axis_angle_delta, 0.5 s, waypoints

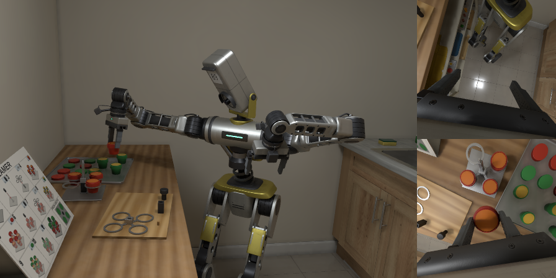R 329 -463 200, 15 -6 -99, -39 -92 0, 54. L 328 199 205, -35 -24 -91, -58 82 0, 110. Base. Camera 1490 522 607, -88 -41 -24, -43 90 4

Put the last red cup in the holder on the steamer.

right position: 9.5 -3.9 1.6; rotation: -0.01 0.01 -1.00 55.4; gripper: 5.2
left position: 0.0 0.0 0.0
base: 0.0 0.0 0.0
